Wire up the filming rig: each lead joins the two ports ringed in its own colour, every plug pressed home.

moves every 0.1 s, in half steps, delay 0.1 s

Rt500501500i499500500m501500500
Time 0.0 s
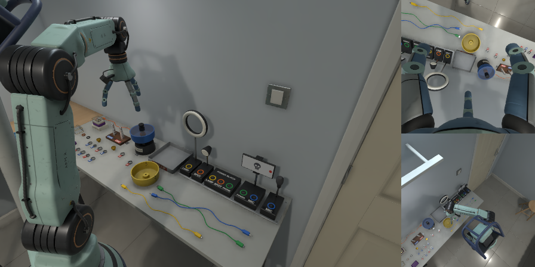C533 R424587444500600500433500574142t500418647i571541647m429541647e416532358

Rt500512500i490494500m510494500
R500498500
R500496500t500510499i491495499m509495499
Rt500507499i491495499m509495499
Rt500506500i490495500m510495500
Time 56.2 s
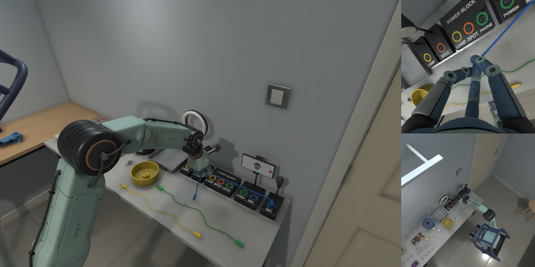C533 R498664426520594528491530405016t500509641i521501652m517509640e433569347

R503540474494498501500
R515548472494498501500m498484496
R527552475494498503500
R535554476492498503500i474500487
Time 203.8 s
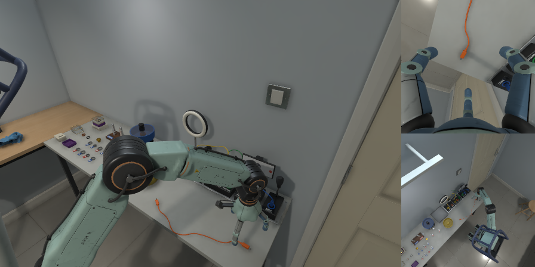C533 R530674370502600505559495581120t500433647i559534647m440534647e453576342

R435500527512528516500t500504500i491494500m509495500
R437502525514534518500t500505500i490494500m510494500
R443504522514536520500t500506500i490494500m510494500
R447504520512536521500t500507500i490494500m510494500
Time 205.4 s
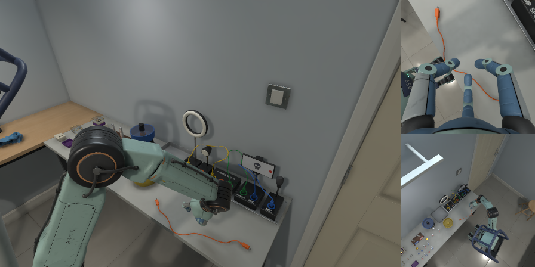C533 R488676387471584546593537492032t500472647i519511647m481511647e442569339

R460502514501532528500t500504499i498498499m503499499
R458502515501532528500t500506499i495497498m505497498
R456504515503532529500t500501501i502501501m498501501
R454504517501530530500t500500501
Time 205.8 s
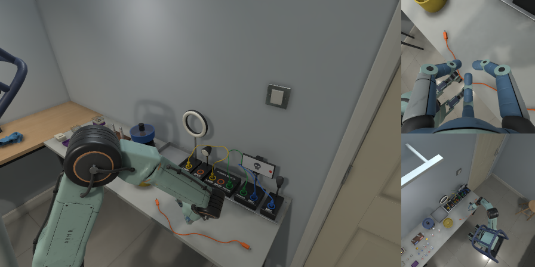C533 R479676390466577555578556471021t500478645i515508645m485509645e440568338

R452504519500528532500
R449504520500528534500
R445506522498526536500
R443510524496522534500m499500500
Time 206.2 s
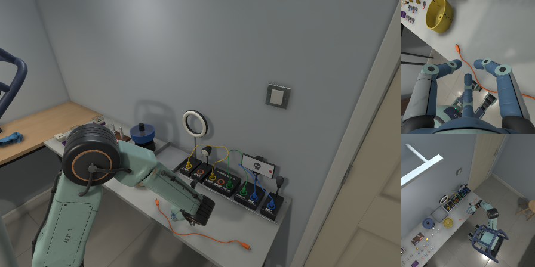C533 R468677395461568563553572455028t500477647i519511647m481511647e439568339

R443516526497516530500
R451520523498508520500
R464522518
R476522513
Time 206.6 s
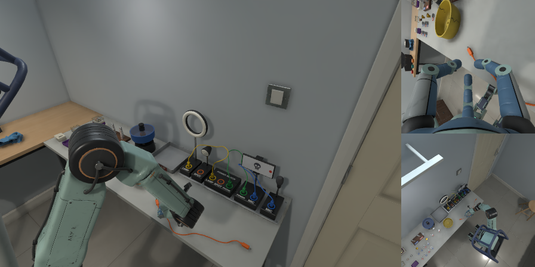C533 R456681401456562565535579449028t500477647i519511647m481511647e440569342

R489520509500500500500
R498512504
hold
hold
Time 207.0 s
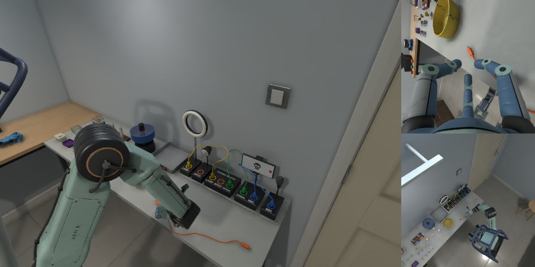C533 R454684402455562565534579449028t500477647i519511647m481511647e441570344

R488504517
R478508534
R470514547
R468522551
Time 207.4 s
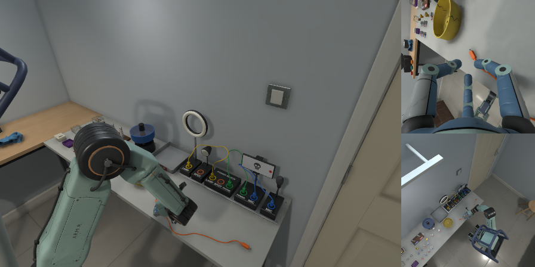C533 R451685407456562565535579449028t500477647i519511647m480511647e441571345

R473538545
R480550534
R488548519
R495536506
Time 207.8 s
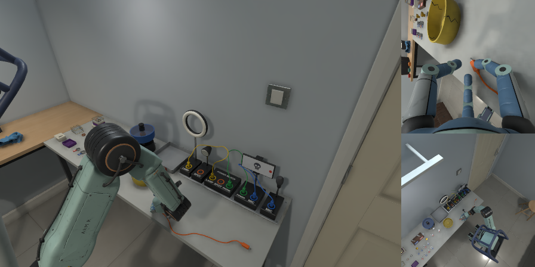C533 R445695416455562565535579449028t500477647i519511647m480511647e444577354

R500520500
hold
R500502500
Ri501502500m500502500
R500502500
R500510500m500503500
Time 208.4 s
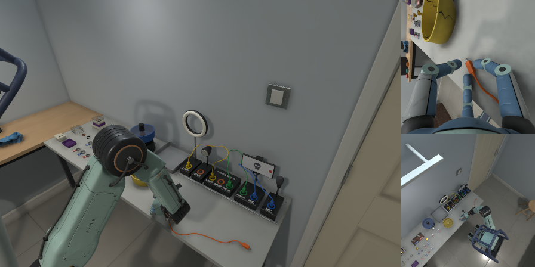C533 R445698416456562565535579449028t500477647i519510646m480510646e446578356

R500516502t500505500i497500501m504500501
R500516502i497501501m504501501
R498516504t500505500i497503502
R498514502t500505500i496504502m505504502
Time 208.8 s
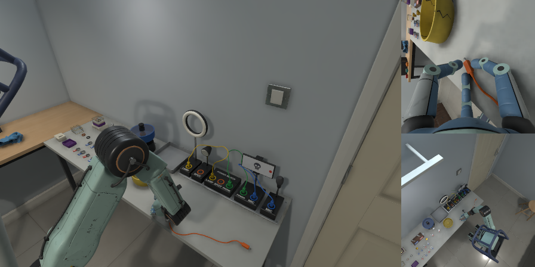C533 R446699416456561565535579449020t500481647i517504645m483503645e447579356

R498514502t500505500i496505502
Rt500505500i496505502m505505502
Rt500505500i495506502m505506502
Rt500504498i495506500m506506500
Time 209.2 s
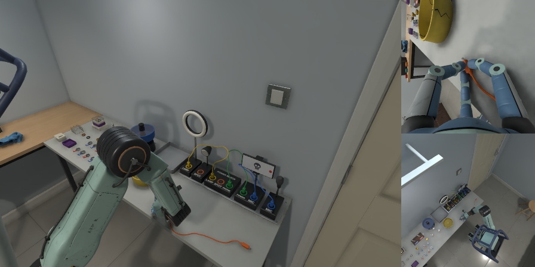C533 R446700415456561565535579449010t500486647i513499645m487499645e448580357

Rt500510495i488501495m513501495
Rt500515491i481498489m519498489
Rt500515491i481497489m519497489
R498506502i482497490
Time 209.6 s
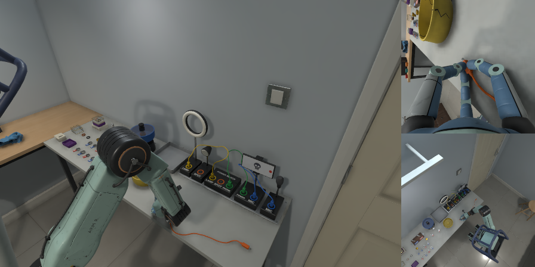C533 R445700416455561565534579450007t500488646i512499644m488499644e448580357

R498504502
R500502502t500513493
R500500500
R500496500
R500490500
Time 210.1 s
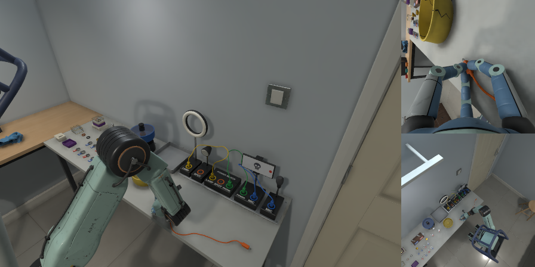C533 R445700416456561565535579449006t500490645i512500644m488500644e447580357

R498480500t500509495i481494489m519494488
R498472500
R500466500t500506497i480493488m520493488
R502466500
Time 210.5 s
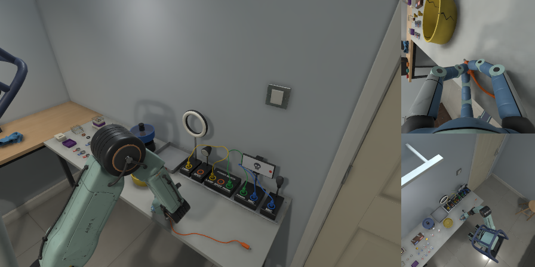C533 R445696416456562565535579449004t500493644i512501644m489501645e445577355

R500478500m520494488
R500494500
hold
hold
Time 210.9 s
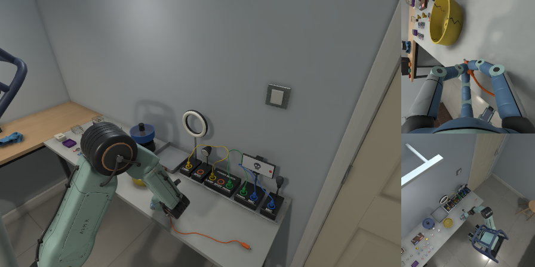C533 R445691416456562565535579449005t500492644i512501644m489501645e442574352

R502480500
R506458505500498498500t500506497
R515450512504488484500i479494487m520494487
R524454521505476470500
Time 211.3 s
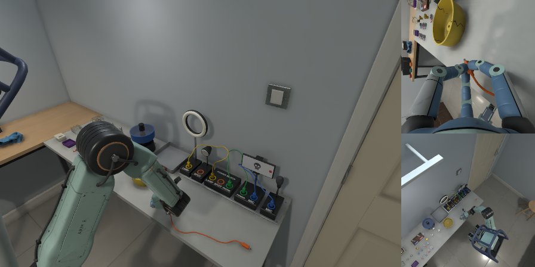C533 R446687416456562565535579449005t500492644i512501644m489501645e439572350

R531462528505468460500
R535470532503464456500
R537476532501462454500t500505497m521494487
R535482532499462456500
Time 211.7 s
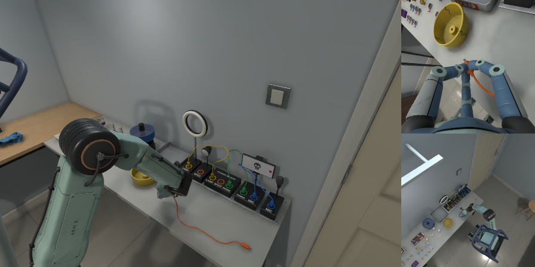C533 R452679422460571558565566463004t500492644i512501644m489501644e434569347

R533484532497462455500
R533486530497462453500t500505498
R531488528497464453500
R531488530497462453500
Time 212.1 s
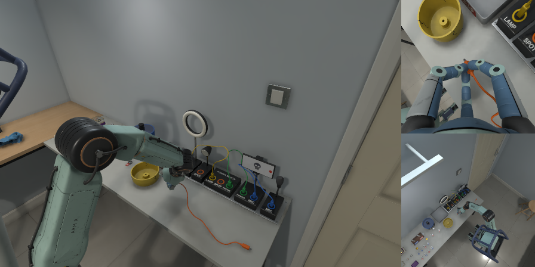C533 R461675429474586545593534489005t500492644i512501644m489501644e431569349

R531488530497462455500
R531490530497462455500
R531490528497464455500
R533488528495462453500t500504498i478494486
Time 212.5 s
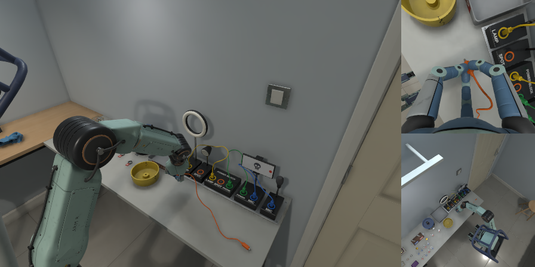C533 R469673435493592538598501517005t500492644i512501644m489501644e430569351

R533488530495462453500
R535488532497462453500m522494486
R537490532495462455500
R538492535495462455500
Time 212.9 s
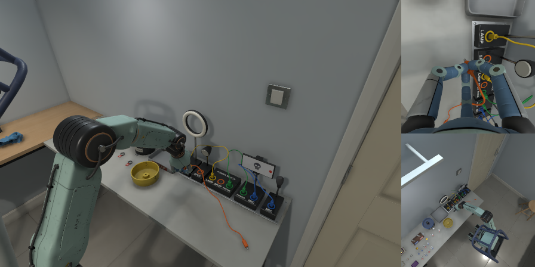C533 R476671441512593536587473542005t500492644i512501644m489501644e429570353

R544498539495462455500
R547506544493462457500
R547522546492468463500
R541534543495478473500
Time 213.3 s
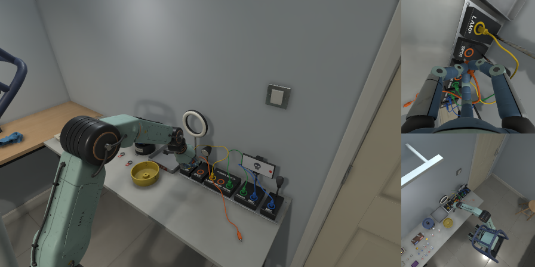C533 R486670449531587538558451566005t500492644i512501644m489501644e430573359

R529536531498488486500
R516530518
R507518507
Ri477494485
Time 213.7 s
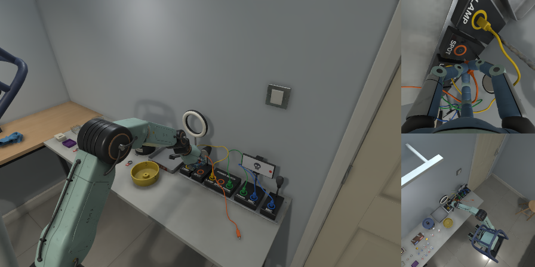C533 R493677457537584539544447573005t500492644i512501644m489501644e434579366

R500500500
Ri478494486m522495486
hold
R500506500
R500518500498500498500
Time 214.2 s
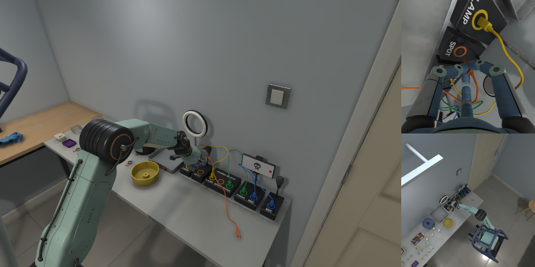C533 R493678457537584539544447572005t500492644i512501644m489501644e435580367

R498526500496500496500
R498526500
R498520500498500498500i477494485
R500514500
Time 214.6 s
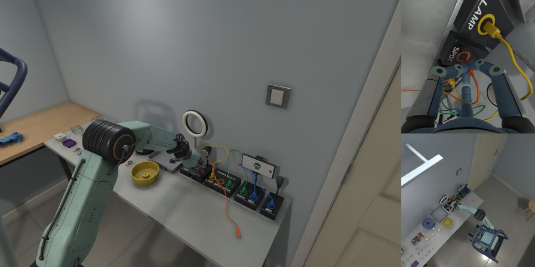C533 R493683457539584538543447573005t500492644i512501644m489501644e435582369

R500510500
R500510500
R500510500
R502512500
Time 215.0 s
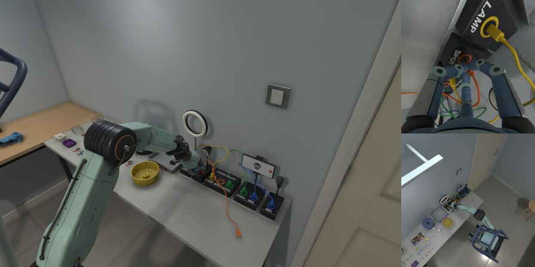C533 R493685457539584538542447573004t500492644i512501644m489501644e435583370

R502512500496500504500
R504512502489500507500
R504510502483500510500
R504510502478500516500t500503499m523495486
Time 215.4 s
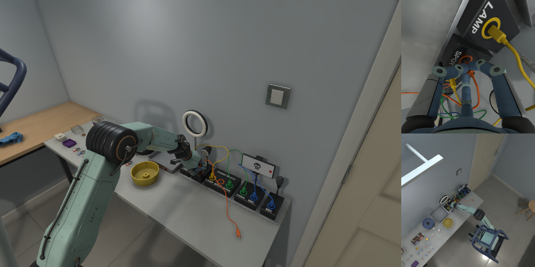C533 R493686457537587534544452576004t500493644i511502644m489501644e436584371

R504512504476500517500
R504512504474500517500
R502514502476500517500
R502514500478500516500
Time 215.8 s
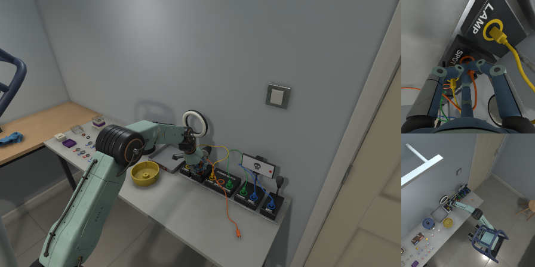C533 R493687457525596516549473583004t500493644i511501643m488499644e440591377

R502510500485500510500t500510494i482494491m519496490
hold
hold
hold
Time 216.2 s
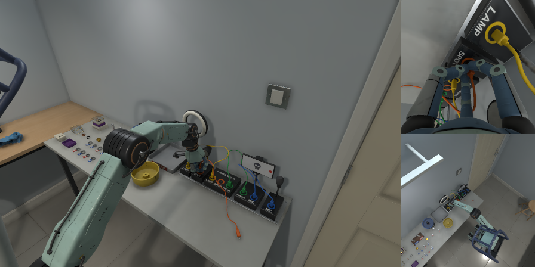C533 R493687457520597510550480584003t500494643i511502644m488499644e441595379

Rt500508495
R502512500
R502514500
R502518500
R502522500
R502522500
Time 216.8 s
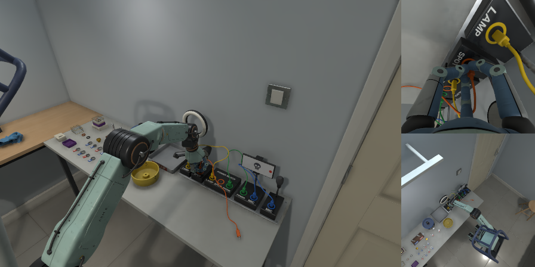C533 R493687457521597511550480584003t500495643i511502644m488499644e441595379

R504520500
R504514500
R504498500t500507496m518497491
R504492500m517497491
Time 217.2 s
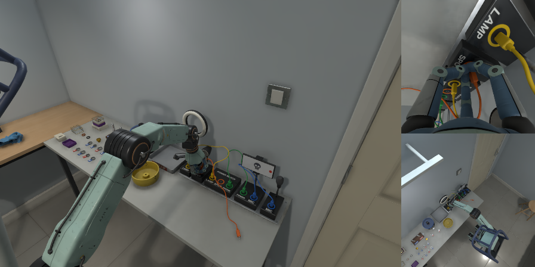C533 R493689457520597510550481584000t500495642i508500643m490499643e441596380

R504492502t500502499i491499496m510498495
R502492502t500492502i501505500m499504500
R502494500t500485504i509509503m491509503
R502492500502500498500t500486503m492511503
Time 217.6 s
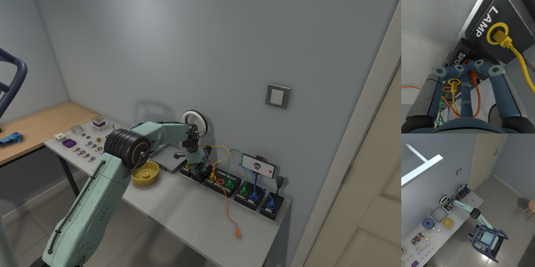C533 R493688457520597510550481584008t500488645i511504644m488500644e441595379

R500488500511500493500t500491502i508508502m491509503
R498486498522500486500i503504501m496507502
R496484496526500483500m499503500
R496484496526500481500m501501500
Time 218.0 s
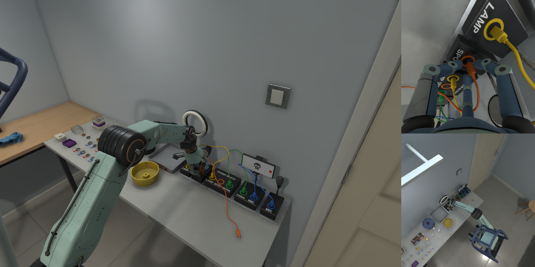C533 R493685457527594520548469582026t500479647i518511646m481510647e439590376

R496486498526500481500
R496488498524500483500
R496492498515500490500
hold
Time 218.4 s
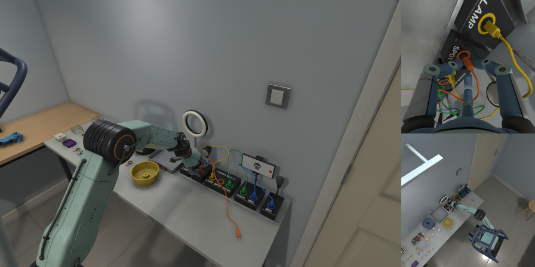C533 R493682457539585537543448574026t500479647i518511647m482511647e435582369

hold
hold
R504498502493500509500
R506498505486502518500
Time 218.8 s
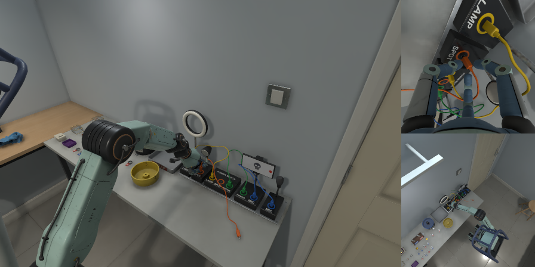C533 R493682457537586536544450574026t500479647i518511647m482510647e435582369

R505498507483502522500
R503498506481500524500
R503498506481500524500
R505498507483502522500
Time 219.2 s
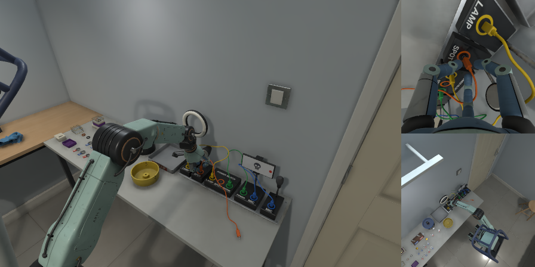C533 R493681458522595523552469580026t500479647i518511647m482510647e440588374

R505498507486502520500
R503498506488502517500
R502500502493500511500
R500500500
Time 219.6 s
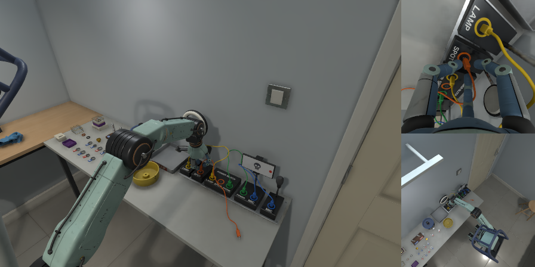C533 R494681459511598515556482581026t500479647i518511647m482510646e443594378

hold
Rt500505500i496497500m504498500
hold
Rt500505500i495497500m504498500
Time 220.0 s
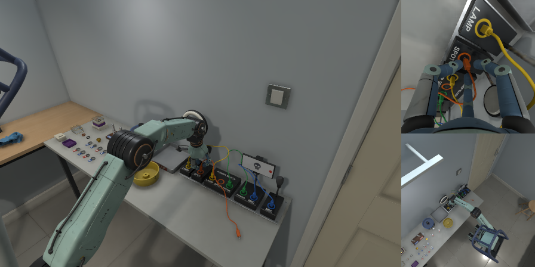C533 R494681459510598515556483581022t500481647i517510647m483510647e444595378

Rt500505500i495497500m504498500
Rt500505500i495497500m504498500
Rt500505500i495497500m504497500
Rt500505500i495497500m505497500
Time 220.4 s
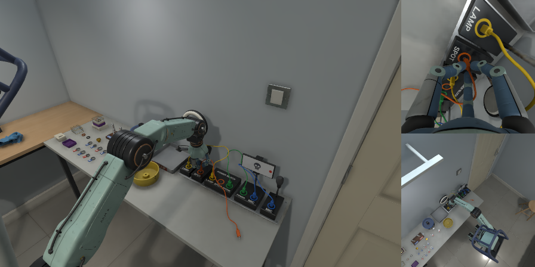C533 R494681459510598515556482581009t500488647i510506647m488507647e444595378

Rt500505500i495497500m505497500
Rt500505500i495497500m501500500
Rt500505497i493496496m507496496
Rt500513493i482490488m518490489
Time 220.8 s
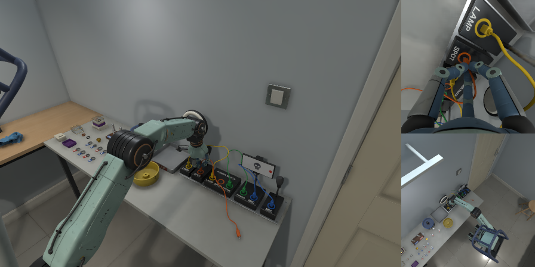C533 R494681459510598515556482581002t500493647i508504648m490506648e444595378

Rt500519488i474485480m526485481
Rt500515492i478488485m522488486
hold
Rt500516490i476487482m524487483
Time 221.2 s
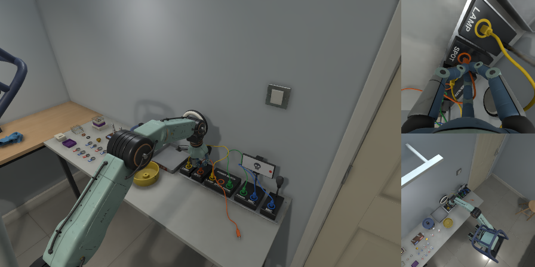C533 R494681459510598515556482581000t500494646i507504648m491505647e444595378

Rt500518489i474485480m526485481
Rt500520487i472484477m529484478
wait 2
R502502498
hold
R500504496
R499504494
R501506494
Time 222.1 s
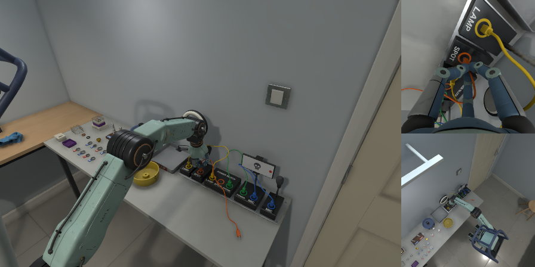C533 R494681459510598515556482581000t500495646i507504648m491505647e444595378

R500510496
R500514498
R500518498
R500524498
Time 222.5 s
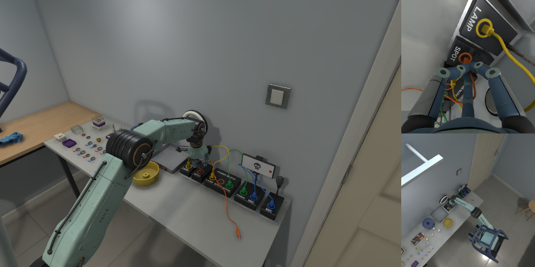C533 R494681458510598516555482581000t500495646i507504648m491505647e444594377

R500528498
R500532498
R502530498
R502536498
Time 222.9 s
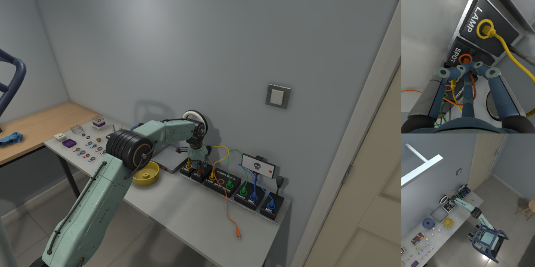C533 R493682458510598516555481581000t500495646i508504648m491505647e444595378

R502542498
hold
hold
R502532500
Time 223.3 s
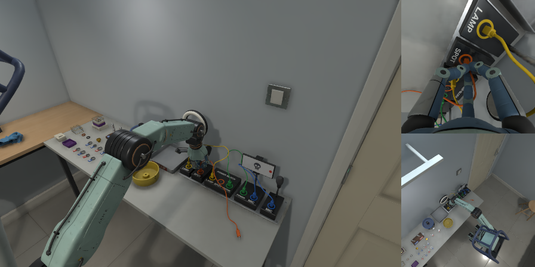C533 R493682458511598517555480581000t500495645i508504648m491506647e444594378

R502524500t500519488m528484479
R504516500t500511492i480489484m520488486
R504510500496500502500t500496498i497499494m504498495
R504508500t500486501i509506499m492505500
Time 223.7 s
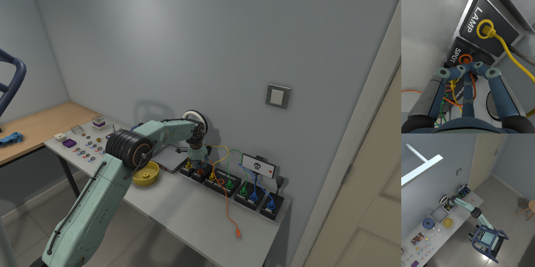C533 R493682458510598516555481581000t500494645i508503648m491505647e444595378

R502502500t500484502i511508500m490506501
R500490500t500486502i511508501m489507502
R498484498t500495501i506504501m492505501
R498488498i501501500
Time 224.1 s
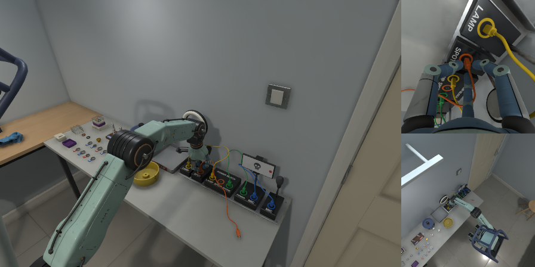C533 R494682458510598514556483581024t500479647i517510646m483510647e444595378

Rt500501500
hold
Rm500501500
R500496500t500499500i501500500m499501500
R498478498
